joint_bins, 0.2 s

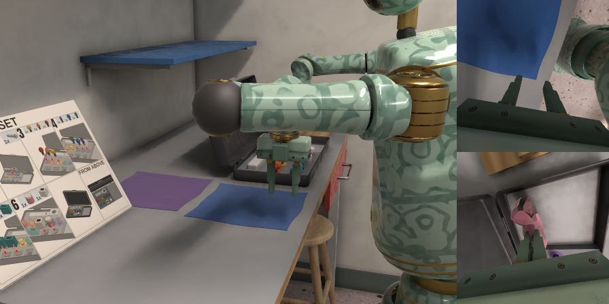R joints 105 91 -96 95 -116 84 -110, 470 -562 90, 25 0 -97, -97 0 -25, 4. L joints 105 25 -96 130 120 -103 47, 352 65 87, 0 1 -100, -100 0 0, 42. Torso joints 220. Base. Camera 136 1093 469, 31 -91 -27, -95 -31 -1

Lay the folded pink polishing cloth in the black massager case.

123 134 124 136 130 111 136 0 128 128 128 128 128 128 128 97 128 128 128 128
